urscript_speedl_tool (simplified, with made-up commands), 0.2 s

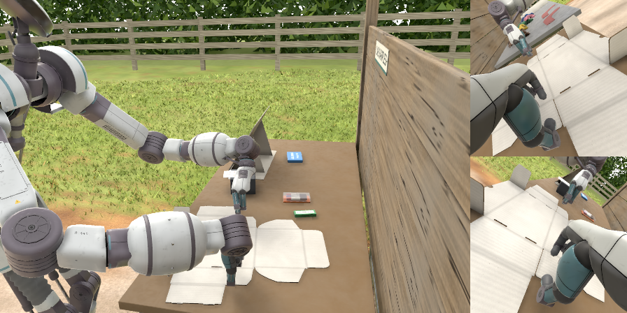R -28 728 978, 0 100 8, 11 -8 99, 28, tips 24 25 133, 24 92 135, 9 54 93. L -4 716 1342, -2 100 -8, 11 8 99, 29, tips 24 -24 133, 24 -92 135, 9 -55 93. Base. Camera 758, -1 34 94, 100 3 0

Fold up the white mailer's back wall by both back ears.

right: speedl(in_tool([-0.027, -0.011, 0.061, 0.00, 0.00, 0.00]), a=5)
right: rq_move(194)
right: set_thumb([0.000, 0.000, 0.000])
right: set_index([0.000, 0.000, 0.000])
right: set_middle([0.000, 0.000, 0.000])
left: speedl(in_tool([-0.101, 0.036, 0.086, 0.00, 0.00, 0.00]), a=5)
left: rq_move(194)
left: set_thumb([0.000, 0.000, 0.000])
left: set_index([0.000, 0.000, 0.000])
left: set_middle([0.000, 0.000, 0.000])
set_base([0.000, 0.000, 0.00])
